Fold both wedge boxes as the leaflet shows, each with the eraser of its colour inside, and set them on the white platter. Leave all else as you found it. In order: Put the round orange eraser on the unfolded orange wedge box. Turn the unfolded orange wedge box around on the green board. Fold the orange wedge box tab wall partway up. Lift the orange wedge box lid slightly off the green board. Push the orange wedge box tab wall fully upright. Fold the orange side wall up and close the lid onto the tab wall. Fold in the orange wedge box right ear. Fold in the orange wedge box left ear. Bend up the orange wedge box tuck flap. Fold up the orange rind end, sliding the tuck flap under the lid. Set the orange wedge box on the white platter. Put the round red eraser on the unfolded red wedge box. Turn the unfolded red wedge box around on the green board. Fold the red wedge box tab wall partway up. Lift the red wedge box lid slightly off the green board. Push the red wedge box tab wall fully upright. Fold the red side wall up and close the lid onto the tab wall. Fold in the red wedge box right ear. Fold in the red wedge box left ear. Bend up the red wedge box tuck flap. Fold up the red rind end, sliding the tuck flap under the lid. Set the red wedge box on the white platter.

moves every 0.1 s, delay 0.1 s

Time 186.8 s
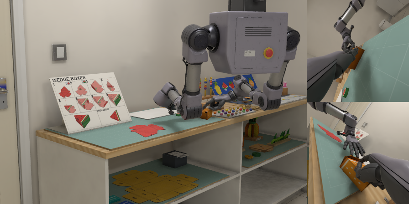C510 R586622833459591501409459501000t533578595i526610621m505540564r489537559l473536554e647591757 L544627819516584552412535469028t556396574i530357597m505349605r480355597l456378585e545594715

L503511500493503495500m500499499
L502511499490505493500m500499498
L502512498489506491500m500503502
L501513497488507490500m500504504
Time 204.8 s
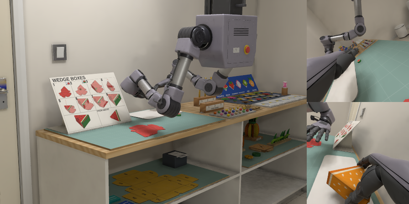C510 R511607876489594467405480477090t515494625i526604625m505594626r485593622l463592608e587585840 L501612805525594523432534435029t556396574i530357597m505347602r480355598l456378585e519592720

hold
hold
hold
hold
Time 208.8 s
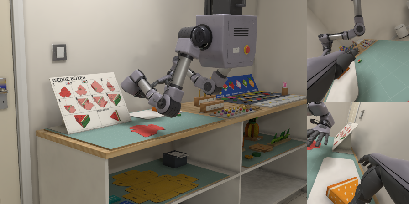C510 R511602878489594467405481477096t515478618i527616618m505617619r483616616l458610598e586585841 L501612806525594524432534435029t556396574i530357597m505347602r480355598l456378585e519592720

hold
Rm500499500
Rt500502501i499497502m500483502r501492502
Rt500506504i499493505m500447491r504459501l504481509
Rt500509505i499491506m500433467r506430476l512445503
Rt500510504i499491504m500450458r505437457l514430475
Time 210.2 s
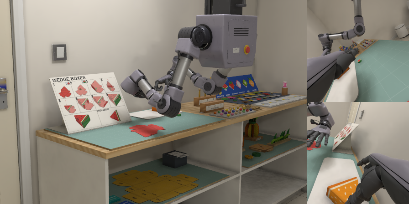C510 R511600877489594467405481477072t515487623i526605625m505544575r489540567l473537560e586584841 L501612806525594524432534435029t556396574i530357597m505347602r480355598l456378585e519592720

R500458500
R500452501
R501450502500501499500t500506501i500499500
R508456510500506499500t500510502i499496501
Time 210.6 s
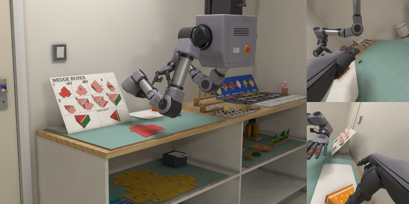C510 R511585878489594467405481477072t515487623i526605625m505544575r489540566l473537560e582581844 L502612807524594524433534434029t556396574i530357597m505347602r480355598l456378585e520592720

R516467519499512499500t500512501i499493501
R523481526499516499500t500511500i499491501
R525493529498518499500t500511495i499490500 L501500500
R526500529498518499500t500511490i499490496
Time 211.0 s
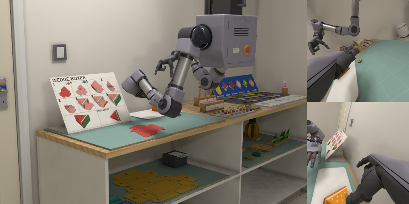C510 R518570886485594469402482495053t515502624i525595626m505544575r489540566l473537560e588580854 L502612807524594524433534434029t556396574i530357597m505347602r480355598l456378585e520592720

R527501530499519499500t500511486i499490492
R526501530499519499500i499490488
R526500530499519499500t500503494i499491488
R527500531499519499500t500502497i500496493
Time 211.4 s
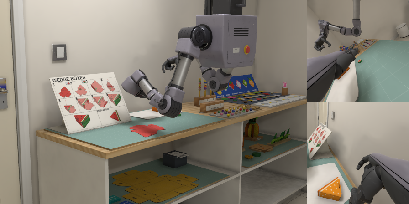C510 R527570898479594472403483519034t515514611i524582618m505544575r489540566l473537560e598582860 L502612807524594524433534434029t556396574i530357597m505347602r480355598l456378585e520592720

R527500531500519499500t500500499i500500499
R527501531499519499500t500504499i500498501m500500499r500500499l500501499
R526501530499519499500t500501499i500498498r500499500
R526500530499519499500t500502500i500498499r500500499
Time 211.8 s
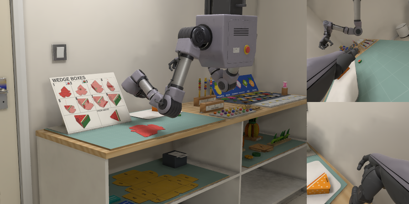C510 R538570911473594477412485545030t515516609i524578612m505544574r489540566l473537560e613582866 L502612807524594524433534434029t556396574i530357597m505347602r480355598l456378585e520592720

R526500530500519499500t500499500i500500498r500500501
R526500530500519499500
R527501530499520499500m500500501
R527500531499520499500
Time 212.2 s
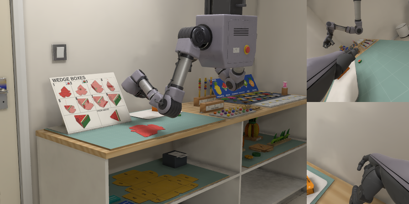C510 R550570926468594485430487570029t515517608i524576610m505544574r489540566l473538559e628579871 L502612807524594524433534434029t556396574i530357597m505347602r480355598l456378585e520592720

R526500530499519499500
R525500529499519499500
R526500530499519498500
R525500529500519498500
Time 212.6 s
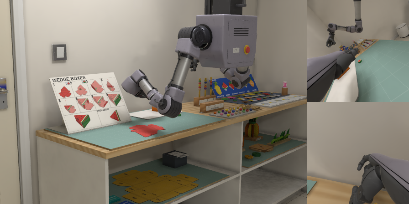C510 R561570939466594493452490587029t515516608i524576610m505544575r489540567l473538559e635576874 L502612807524594524433534434029t556396574i530357597m505347602r480355598l456378585e520592720

R525500530500519499500
R526500530499519499500
R526500530499519499500
R526500530499519499500
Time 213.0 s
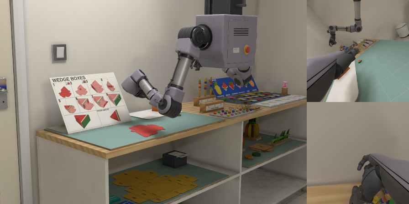C510 R571570952467594500477492597029t515516608i524576610m505544575r489540567l473538559e637573877 L502612807524594524433534434029t556396574i530357597m505347602r480355598l456378585e520592720

R526500529500519498500
R525500529500519498500
R524500529499519499500
R525500530499520499500
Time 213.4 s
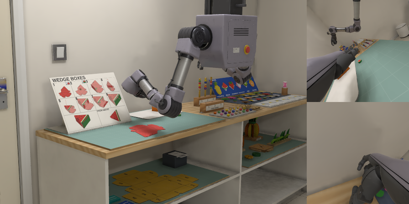C510 R581570963469595507501493600029t515516608i524576610m505544575r489540567l473538559e636571879 L502612807524594524433534434029t556396574i530357597m505347602r480355598l456378585e520592720

R525500530499520498500
R524500528499518498500
R522500527500517498500
R519500523500515499500
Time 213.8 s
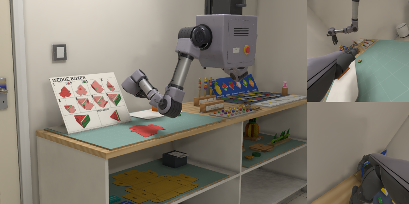C510 R593570978474596514531495595029t515516608i524576610m505544575r489540567l473538559e629566885 L502612807524594524433534434029t556396574i530357597m505347602r480355598l456378585e520592720

R514500517500511499500
R508500509500506499500
hold
hold
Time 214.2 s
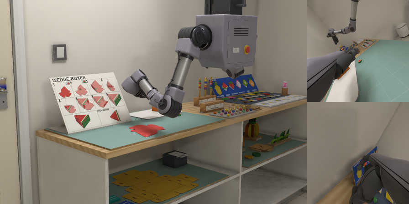C510 R598569984477596517544495590029t515516608i524577610m505544575r489540567l473538559e627563887 L502612807524594524433534434029t556396574i530357597m505347602r480355598l456378585e520592720

hold
hold
B499502500
B497508499
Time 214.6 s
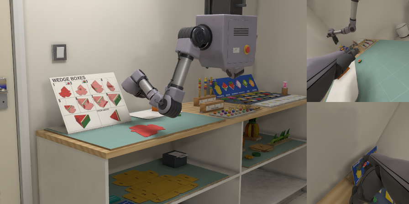C510 R598569984477596517544494590029t515516608i524577610m505544575r489540567l473538559e626563886 L502612807524594524433534434029t556396574i530357597m505347602r480355598l456378585e520592720

B495515498
B492522498
B490528498
B488534497
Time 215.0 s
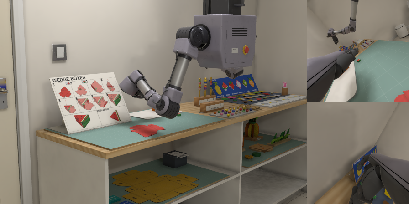C510 R595569978477596517544494590029t515516608i524576610m505544575r489540567l473538559e624563881 L499612801525594524432534435029t556396574i530357597m505347602r480355598l456378585e518592715

B486540496
B483546495
B482550495
B480555495
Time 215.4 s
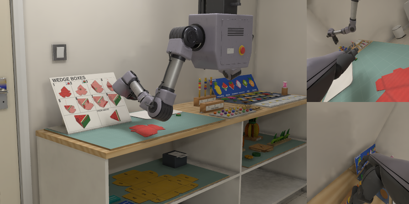C510 R590569961478596517545494589029t515516608i524577610m505544575r489540567l473538559e618563865 L491612785525594523431534436029t556396574i530357597m505347602r480355598l456378585e509592701

B479559494
B478563493
B477566493
B476568494
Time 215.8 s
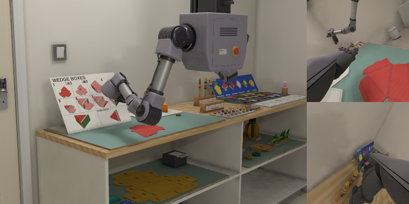C510 R580570934478596518547494588029t515516608i524576610m505544575r489540567l473538559e605563835 L478612760525594523430534437029t556396574i530357597m505347602r480355598l456378585e493592673

B475570493
B475570493
B475570493
B475570493
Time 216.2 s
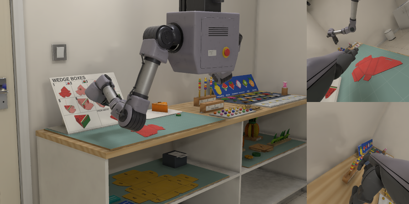C510 R569570906478596518549494587029t515516608i524576610m505544575r489540567l473538559e592563807 L463612734526594522429534438029t556396574i530357597m505347602r480355598l456378585e476592647

B475570493
B476568494
B477565494
B477563494
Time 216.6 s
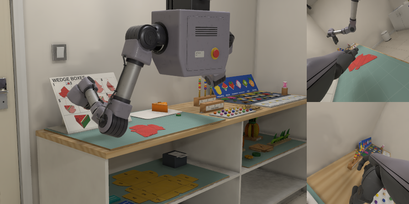C510 R559570882479596518550495586029t515516608i524576610m505544575r489540567l473538559e582563786 L450612713526594522428534440029t556396574i530357597m505347602r480355598l456378585e464592628

B478559494
B480555494
B482550495
B484545496
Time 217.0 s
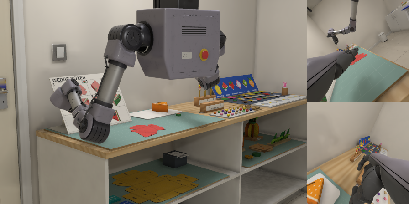C510 R549570859479596519552495585029t515516608i524576610m505544575r489540567l473538559e570563762 L438612691526594521427534441029t556396574i530357597m505347602r480355598l456378585e450592606

B486539496
B488533496
B490527497
B493522498
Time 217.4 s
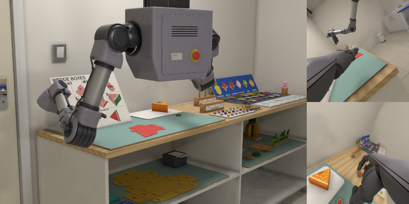C510 R542570844479596519553494585029t515516608i524576610m505544575r489540567l473538559e561563744 L429612677527594521426534442029t556396574i530357597m505347602r480355598l456378585e438592590

B495515499
B497508499
hold
hold
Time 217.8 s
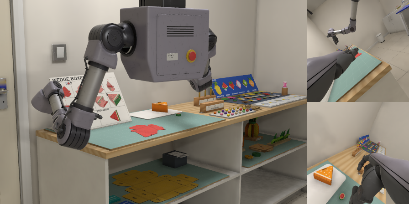C510 R540570840479596519553494585029t515516608i524576610m505544575r489540567l473538559e559563740 L426612674527594521426534442029t556396574i530357597m505347602r480355598l456378585e435592586

hold
hold
hold
hold
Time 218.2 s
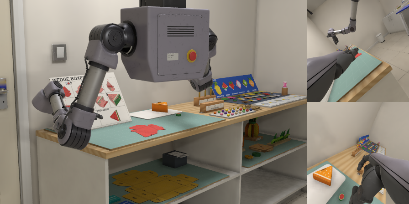C510 R540570840479596519553494585029t515516608i524576610m505544575r489540567l473538559e559563740 L427612674527594521426534442029t556396574i530357597m505347602r480355598l456378585e436592586

R500509501
R499518501
R498526501
R498528502
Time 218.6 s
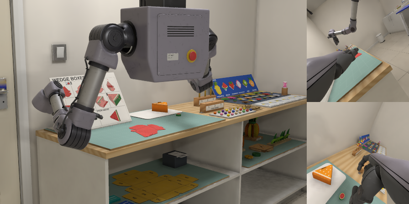C510 R540575841479596519553495585029t515516608i524576610m505544575r489540567l473538559e559565739 L427612674527594521426534442029t556396574i530357597m505347602r480355598l456378585e436592586

R499529503
R499530503
R499531502
R498531502
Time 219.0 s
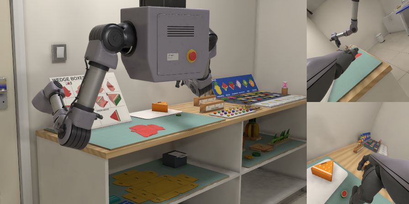C510 R540587842479596519553495585029t515516608i524577610m505544575r489540567l473538559e558568736 L427612674527594521426534442029t556396574i530357597m505347602r480355598l456378585e435592586

R499530502
R499530503
R499531503
R498530502
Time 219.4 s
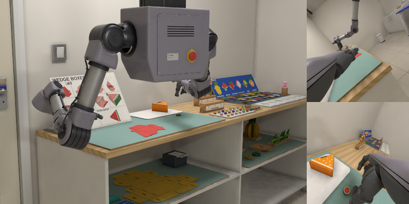C510 R539600843479596519553495585029t515516608i524576610m505544575r489540567l473538559e556571734 L427612674527594521426534442029t556396574i530357597m505347602r480355598l456378585e435592586

R498530502
R498530502500500500500
R499529502
R499530502
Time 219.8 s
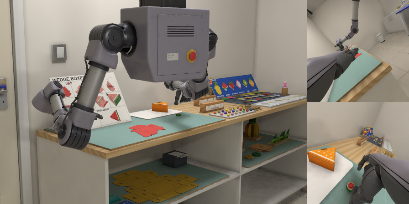C510 R538613844479596519553495585029t515516608i524577610m505544575r489540567l473538559e553572733 L427612674527594521426534442029t556396574i530357597m505347602r480355598l456378585e436592586

R498526502
R499521502
R500512501
hold
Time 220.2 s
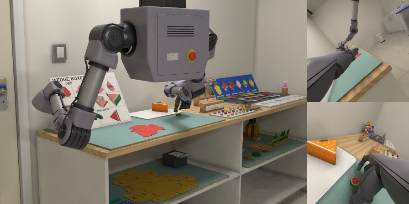C510 R538623844479596519553495585029t515516608i524576610m505544575r489540567l473538559e549572734 L427612674527594521426534442029t556396574i530357597m505347602r480355598l456378585e436592586

hold
hold
R499505500
R499509500
R500511499
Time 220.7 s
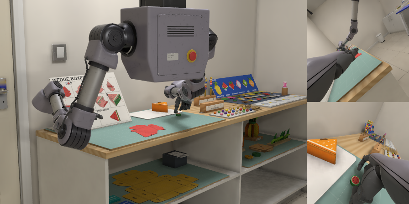C510 R538625844479596519553495585029t515516608i524576610m505544575r489540567l473538559e548571734 L427612674527594521426534442029t556396574i530357597m505347602r480355598l456378585e436592586

R500509499
R500508500
R500506500
hold
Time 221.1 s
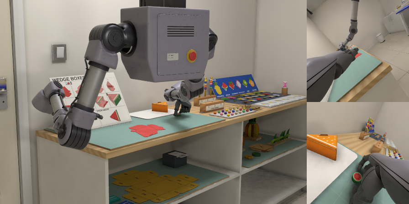C510 R538628844479596519553495585029t515516608i524576610m505544575r489540567l473538559e547571734 L427612674527594521426534442029t556396574i530357597m505347602r480355598l456378585e435592586

hold
Rt500504500i500498500
Rt500507500i499495500
Rt500510500i499492500
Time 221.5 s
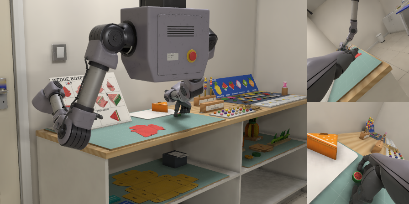C510 R538629844479596519553495585027t515518608i524576610m505544575r489540567l473538559e547571734 L427612674527594521426534442029t556396574i530357597m505347602r480355598l456378585e435592586

Rt500510500i499490500
Rt500499500i500499500m500500499r500500499
Rt501500499i500498499m500500497r500500497l500500498
Rt501501499i500498498
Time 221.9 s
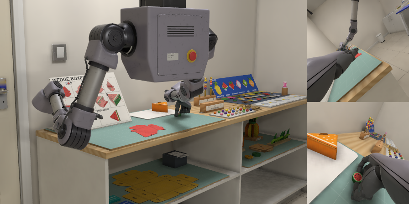C510 R538629844479596519553495585016t515525609i523569610m505544574r489540566l473538559e547571734 L427612674527594521426534442029t556396574i530357597m505347602r480355598l456378585e435592586

Rt501504498i500496498m500500497r500500497l500500497
Rt500504499i500496499m500500497r500500497
Ri500496499m500500497r500500497l500500498
Rm500500497r500500497l500500498
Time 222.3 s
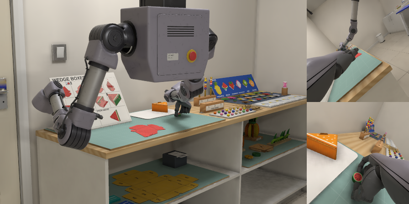C510 R538629844479596519553495585014t516526608i523567609m505544570r489540561l473538556e547571734 L427612674527594521426534442029t556396574i530357597m505347602r480355598l456378585e435592586

R500499500t501504499i500496499m500500497r500500497l500500498
R500494500m500500497l500501498
R500488500500499500500m500500497r500501497l500501498
R498487497500497500500i500495499m500500497l500501498
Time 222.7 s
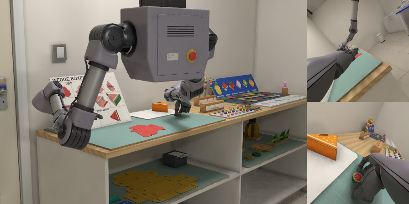C510 R538627844479596519553495585014t516527608i523566609m505544566r489540559l473539554e547571734 L427612674527594521426534442029t556396574i530357597m505347602r480355598l456378585e435592586

R496490492500493500500
R493495485500488500500t500505499m500501498r500501499l500501498
R490498480500484500500
R488498477499482500500
